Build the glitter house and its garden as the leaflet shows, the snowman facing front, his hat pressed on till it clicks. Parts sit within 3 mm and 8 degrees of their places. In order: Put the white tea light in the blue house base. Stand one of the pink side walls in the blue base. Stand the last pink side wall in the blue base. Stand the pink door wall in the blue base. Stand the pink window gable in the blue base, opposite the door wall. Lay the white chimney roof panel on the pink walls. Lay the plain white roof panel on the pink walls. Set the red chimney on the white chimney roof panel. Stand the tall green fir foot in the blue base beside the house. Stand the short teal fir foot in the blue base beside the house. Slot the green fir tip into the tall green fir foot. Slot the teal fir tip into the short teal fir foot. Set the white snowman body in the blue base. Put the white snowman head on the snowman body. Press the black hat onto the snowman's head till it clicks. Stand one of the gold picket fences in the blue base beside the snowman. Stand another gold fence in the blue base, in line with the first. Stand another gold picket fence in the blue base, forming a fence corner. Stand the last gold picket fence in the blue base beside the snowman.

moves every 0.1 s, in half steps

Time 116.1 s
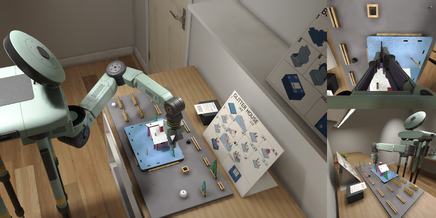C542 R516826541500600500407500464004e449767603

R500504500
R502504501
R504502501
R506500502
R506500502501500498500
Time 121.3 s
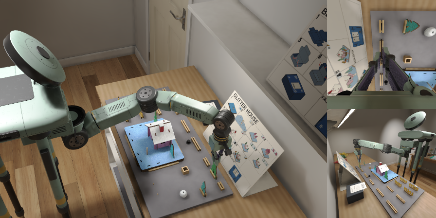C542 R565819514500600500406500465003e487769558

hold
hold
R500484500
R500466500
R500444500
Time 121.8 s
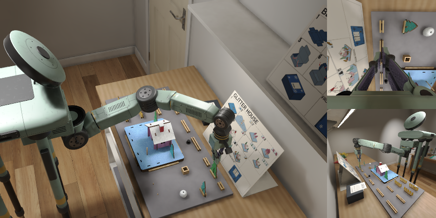C542 R565816514500600500406500465003e487768558

R500430500
R500432500
R500450500
R501476498
hold
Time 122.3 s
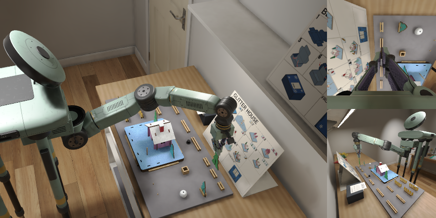C542 R565801514500600500406500465003e486762553

hold
hold
R499482502
R496460505500498500500
R486434514500490500500
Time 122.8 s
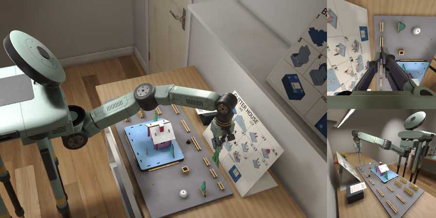C542 R564796515500600500407500463003e486760552

R475424527500484500500
R461438545500474500500
R451464560500466500500
R444484566499464502500
R445494565499464502500
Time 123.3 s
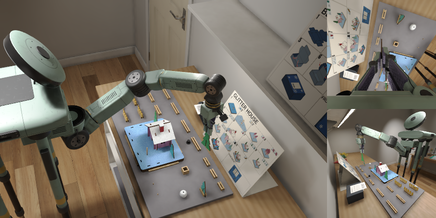C542 R552784529501600500420501440003e476752565

R446498563499464502500
R445498565499462502500
R443496564499462502500
R443498566499462502500e448502563
R445496565499464502500e449508560
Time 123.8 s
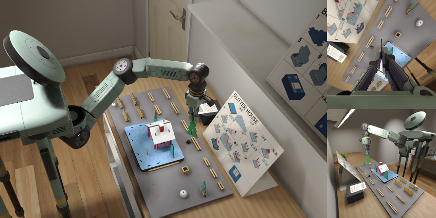C542 R537783546501600500446500416003e461749583

R447498565499464502500
R446498563499464502500
R446496563499464502500
R443496566499462502500
R444498566501462503500
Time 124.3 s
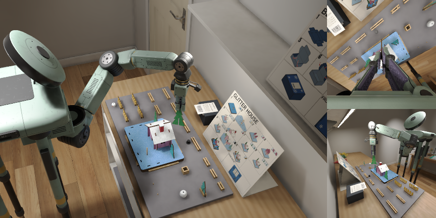C542 R523782563501600499477500403003e444748596

R446496563501464503500e443512536
R446496563500464500500e447522537
R446498563500464500500
R444496566499462502500
R445494565499464502500
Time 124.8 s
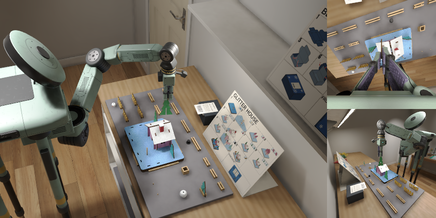C542 R508781580501600499512499401003e427750604

R446498563499464502500
R449508560502466501500
R455518551502470501500
R473528532500482500500
R491534513
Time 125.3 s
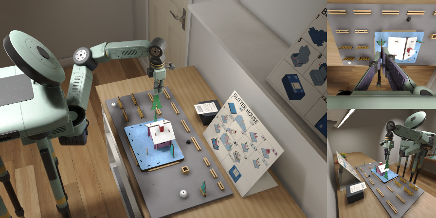C542 R497785593501600500536499407003e412751608

R499524502499498502500
hold
hold
hold
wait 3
R499508502
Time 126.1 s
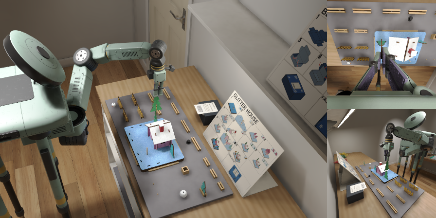C542 R497787593500600500536500407003e411752609

R499518502
R499530502
R499538502
R500540500
R500534500
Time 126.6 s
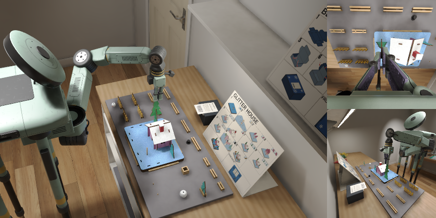C542 R497796593500600500536500407003e410756610

R500526500
R500516500
R500510500
R500508500
R500508500
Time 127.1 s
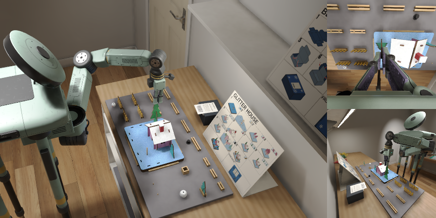C542 R497800593500600500536500407003e410758611

R500508500
R500508500
R500508500
R500508500
R500512500
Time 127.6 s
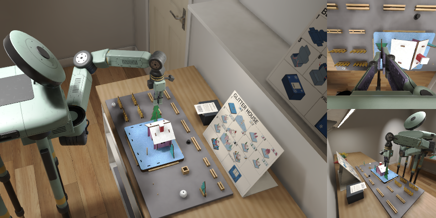C542 R497803593500600499536499407003e410759612

R500524500
R500536500
R500542500
R500540500
R500532500
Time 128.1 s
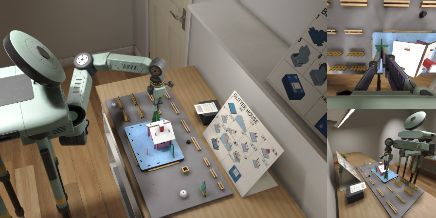C542 R497812593500600499536500407003e409762613

R500518500
R500508500
hold
hold
hold
R500500500500500500510
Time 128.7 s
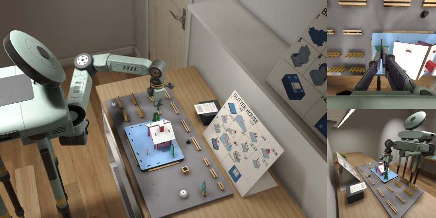C542 R497814593500600499536499407003e409764614

hold
hold
hold
hold
hold
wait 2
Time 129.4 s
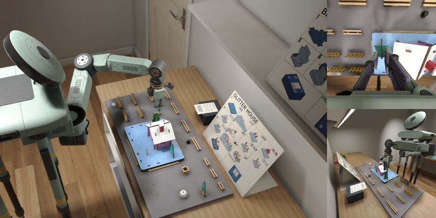C542 R497814593500600499536499407016e409764614

R500482500
R501460496
R510442480500508500500
R520440460500518500508
R533460438500528500500
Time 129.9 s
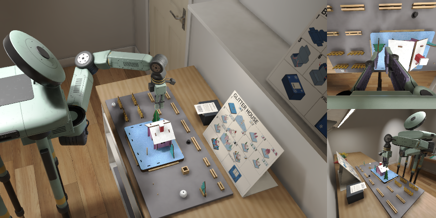C542 R499803589500600499530499405016e413759612

R542486420500534500500
R544500412500538500500
R545502410500538500500
R544502412500538500500
R544502412500538500500
